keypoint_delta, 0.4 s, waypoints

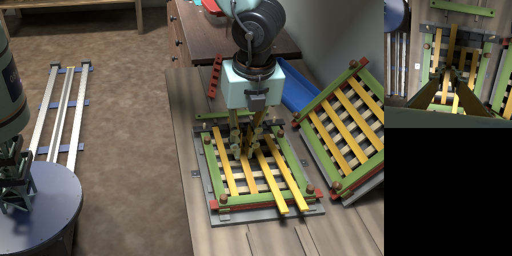R 124 653 728, -1 100 6, 99 0 14, 17. Camera 706, 0 63 78, 100 1 0

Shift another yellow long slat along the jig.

R497488524518500488485500483
